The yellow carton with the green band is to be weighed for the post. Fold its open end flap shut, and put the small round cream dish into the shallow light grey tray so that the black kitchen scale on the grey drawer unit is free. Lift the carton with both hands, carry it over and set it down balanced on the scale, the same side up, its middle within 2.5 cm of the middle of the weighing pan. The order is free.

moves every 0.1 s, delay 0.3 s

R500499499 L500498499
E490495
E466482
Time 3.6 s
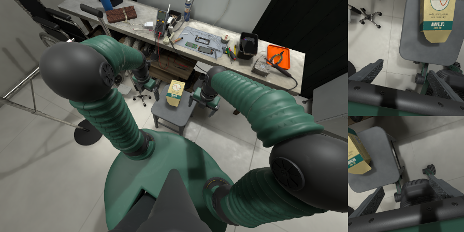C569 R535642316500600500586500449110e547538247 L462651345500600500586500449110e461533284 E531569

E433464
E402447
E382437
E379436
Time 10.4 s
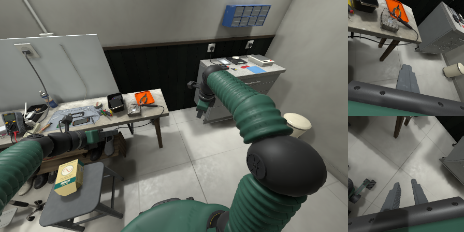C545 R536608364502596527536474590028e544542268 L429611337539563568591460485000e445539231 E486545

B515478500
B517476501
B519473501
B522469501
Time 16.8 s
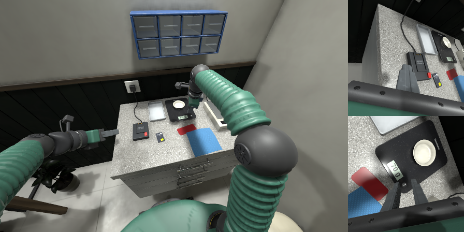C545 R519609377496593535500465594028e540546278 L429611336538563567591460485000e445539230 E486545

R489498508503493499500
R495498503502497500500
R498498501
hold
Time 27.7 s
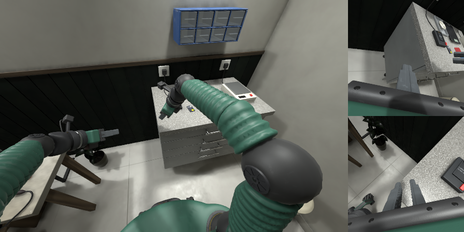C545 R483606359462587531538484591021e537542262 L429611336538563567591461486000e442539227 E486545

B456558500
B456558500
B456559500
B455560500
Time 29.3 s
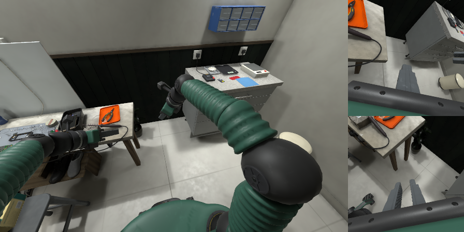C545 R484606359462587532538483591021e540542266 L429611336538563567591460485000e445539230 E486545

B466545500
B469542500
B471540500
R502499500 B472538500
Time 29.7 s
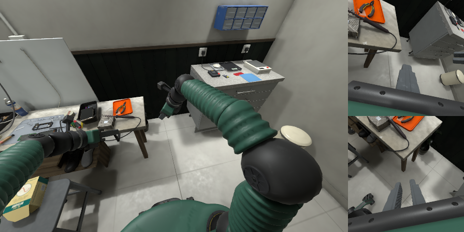C545 R484606360462587532538483591021e540542266 L429611336538563568591460485000e445539231 E486545

B474535500
B476531500
B478528500
B481526500
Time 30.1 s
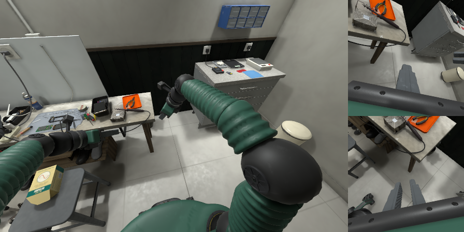C545 R484606359462587532538483591021e538542264 L429611336538563567591460485000e443539229 E486545

B484523500
B486519500
B488516500
B490513500
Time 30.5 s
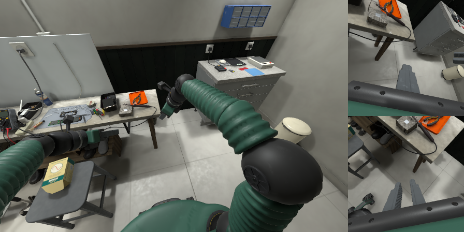C545 R484606360462587532538483591021e540542266 L429611337538563568591460485000e445539231 E486545

B493509500
B496505500
B498503500
B499506500
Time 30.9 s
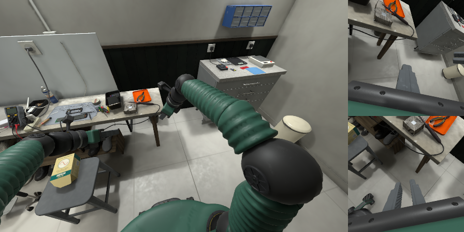C545 R484606360462587532538483591021e540542265 L430611337538563568591460485000e445539230 E486545

B498515499
B497526499
B496537500
B495547500
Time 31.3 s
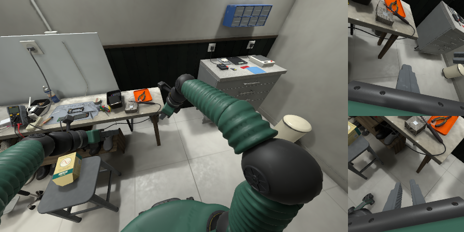C545 R483606359461587531538484591021e538541265 L429611336538563567591461486000e443539230 E486545

B493554500
B492559500
B492562500
B493563500
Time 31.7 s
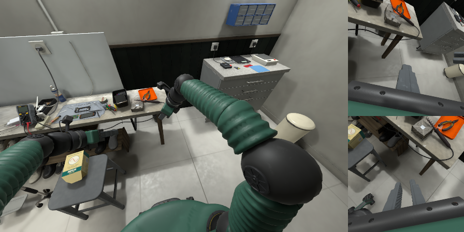C545 R482606359462587531538484591021e535541264 L428611336538563567591461486000e440539229 E486545

B493562500
B493560500
B493556500
B494549500
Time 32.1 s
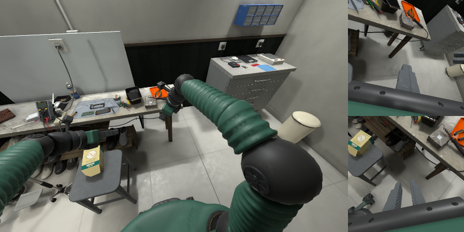C545 R484606359462587532538484591021e540542265 L429611336538563567591460486000e445539230 E486545

B495540500
B496530500
B497519500
B499508500
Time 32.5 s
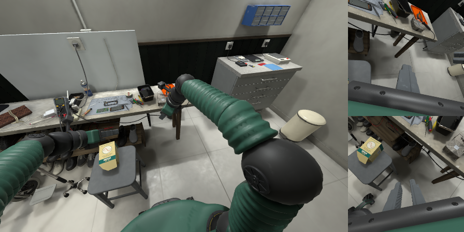C545 R484606360462587532538483591021e539542265 L430611337539563568590460485000e444539230 E486545

hold
hold
hold
hold
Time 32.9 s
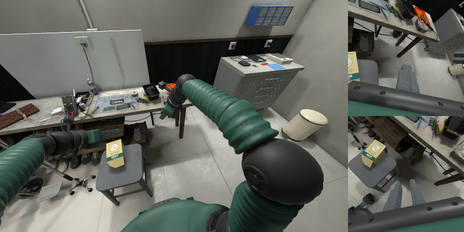C545 R485606360462587532538483591021e542542266 L431611337539563567591460485000e447539231 E486545

hold
hold
hold
hold
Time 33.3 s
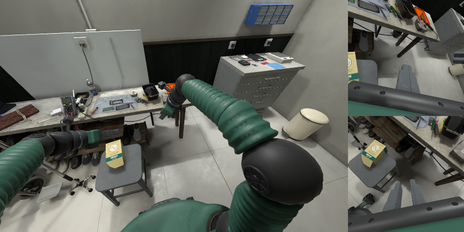C545 R484606359462587532538484591021e540542266 L429611336538563567591460485000e445539230 E486545

R495504500499501501479 L499503498
R489512500499502503500 L497509496500499500500
R479523501498504506500 L494518494
R471532502496505508500 L491526492500498500500
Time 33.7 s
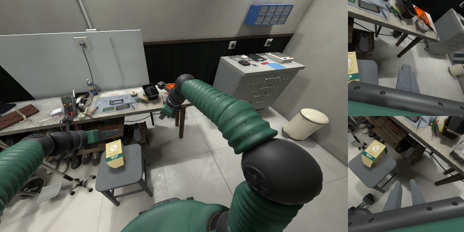C545 R483607360462587531538484591015e539542266 L429612336538563567591460485000e444539231 E486545

R465538502495506509500 L489533490500497500500
R462540503496507509500 L488538489500497500500
R462540502496507509500 L487539488500497501500
R462539502496506510500 L487539488500497501500
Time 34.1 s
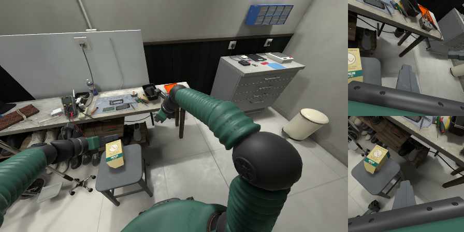C545 R471620360455584530546493589000e537544272 L425622333537563569591460488000e442540233 E486545

R463540503496506510500 L488539488500497500500
R463540503496507510500 L488539488500497500500
R462540503496507510500 L487539488500497501500
R463539503495507510500 L487539488500497501500
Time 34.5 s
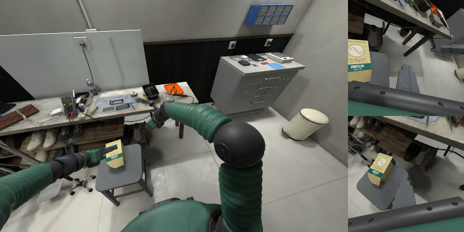C545 R455638362447580529554506584000e531550284 L420640328534563570591460492000e434542239 E486545

R463539504495507510500 L487539488499497500500
R463539504496507511500 L487538488499497500500
R463539503496506511500 L488539489
R463539504496506510500 L489539490500498501500
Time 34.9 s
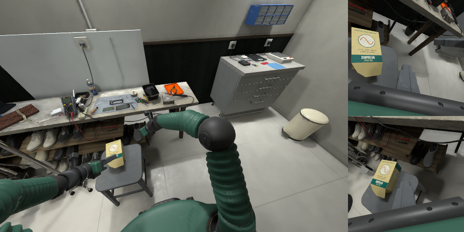C545 R437658364439573529561521576000e526561297 L413659323530563572592460496000e423547247 E486545

R464540503496506509500 L489540494500497501500
R466541502497506509500 L489540498
R472542501498505507500 L491536502500498500500
R478541499499503505500 L494531505
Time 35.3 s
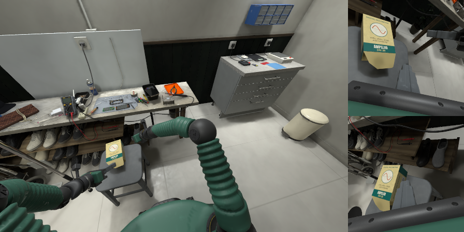C545 R424673365433568530564533570000e523580311 L409675320528563572592461499000e410558255 E486545

R486532497499502503500 L497521505
R493521498500501502500 L499512504
R497508499 L500504502
R500501500
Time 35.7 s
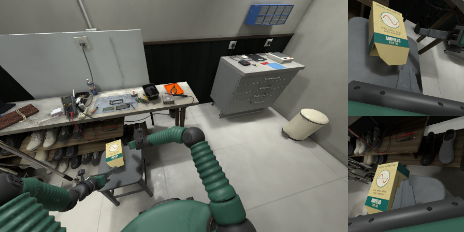C545 R414691365430564532565539565000e520601318 L406689321527563573592460500000e402569261 E486545

hold
hold
hold
hold
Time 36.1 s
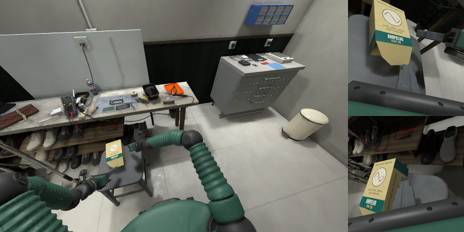C545 R413693365429563532565539565000e520604319 L406690322527563573592461500000e401571262 E486545

L500498500
R501497499
hold
L501498500
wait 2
L497499504500499500500
L493500508500498500500
L494506507
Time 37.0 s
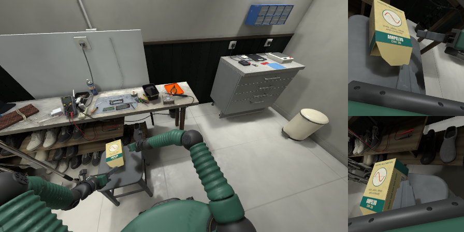C545 R413693365429563532565539565000e520604319 L406690322527563573592461500000e401570262 E486545

L498512504
L499514503
L499514504
L498513506
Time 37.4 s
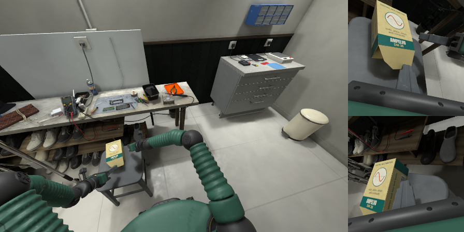C545 R413693365429563532565539565000e520604319 L404692325526563573592460502000e399574264 E486545

L497512508
L496509509
L496506510
L496504510
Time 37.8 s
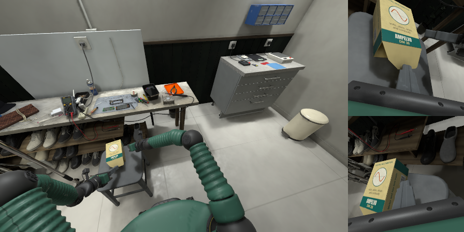C545 R413693365429563532565539565000e520604319 L403699327526563573592460502000e397580267 E486545

L496502509
L497501507
L498499505
L498499504
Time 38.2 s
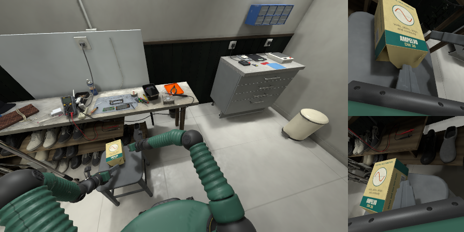C545 R413693364429563532565539565000e520604319 L401702332526563573592460502000e396583269 E486545

L499499503
L499499502
L499498502
L499498502
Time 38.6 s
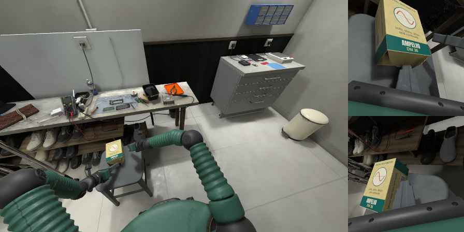C545 R413693364429563532565539565000e520604319 L400703334526563573592460502000e397584270 E486545

L500498502
hold
L501498501
hold
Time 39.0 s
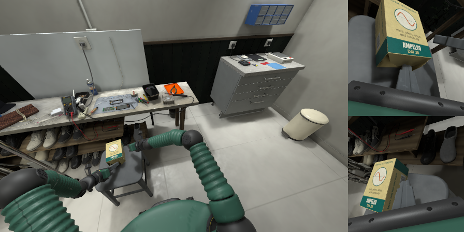C545 R413693364429563532565539565000e520604319 L399703335526563573592460502000e397584270 E486545

hold
R500499500 L499498492
R499499500 L495498484
R498500499 L482497479
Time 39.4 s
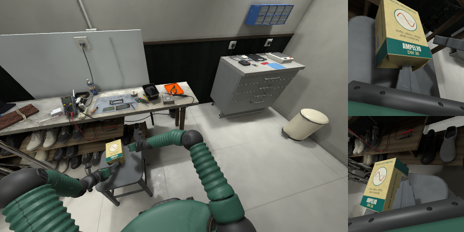C545 R413693364429563532565539565000e520604319 L399703336526563573592460502000e397584270 E486545

R497501499500499500500 L469495478
R495502500 L458494481
R495503500 L454493489
R494504499500499500500 L459492510
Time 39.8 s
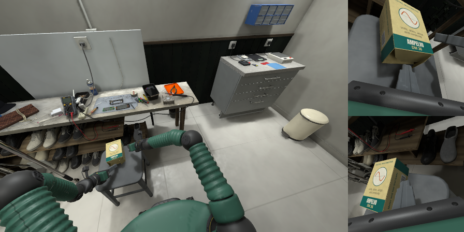C545 R412694364429563532564539566000e519605318 L394702329525563573592461502000e393584266 E486545

R494503499 L467490531
R495502500 L476490543
R497501500 L482490544500499501500
R498500499 L489492534
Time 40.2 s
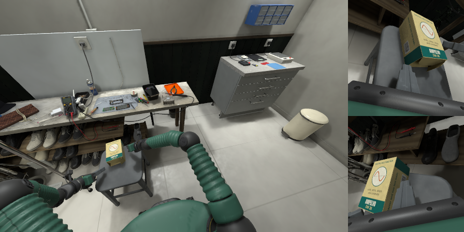C545 R410696364429563530563539567000e516607318 L376700329526563573592460502000e391588265 E486545

R499500499500499501500 L494494522
L497496511
hold
hold
